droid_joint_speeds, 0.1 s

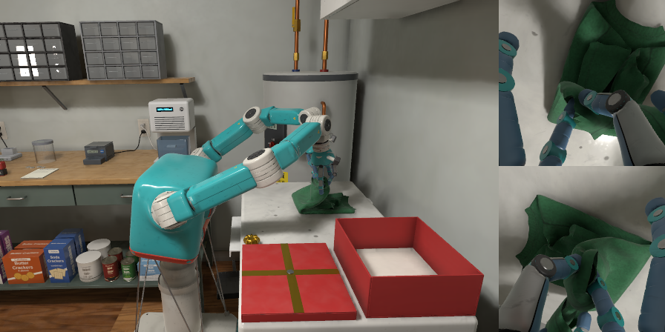R joints 123 34 -76 58 105 -96 -106, 586 -67 122, 18 6 -98, -91 38 -14, 0, tips 0 -7 122, 76 0 122, 0 7 125, -75 0 122. L joints 136 35 -104 59 -53 85 25, 583 69 125, 19 -4 -98, 91 -37 19, 0, tips 0 5 122, 75 0 122, 0 -7 125, -75 0 122. Torso joints 216. Base. Camera 362 -1201 529, -4 96 -29, 100 4 -2

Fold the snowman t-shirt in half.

[-0.09, -0.12, -0.08, -0.16, -0.16, 0.17, -0.12, 1.00, 0.000, 0.000, 0.000, 0.000, 0.000, 0.000, 0.000, 0.000, 0.000, 0.000, 0.000, 0.000, -0.03, -0.10, -0.32, -0.12, 0.12, -0.29, -0.18, 1.00, 0.000, 0.000, 0.000, 0.000, 0.000, 0.000, 0.000, 0.000, 0.000, 0.000, 0.000, 0.000, -0.009, 0.000, 0.000, 0.00]
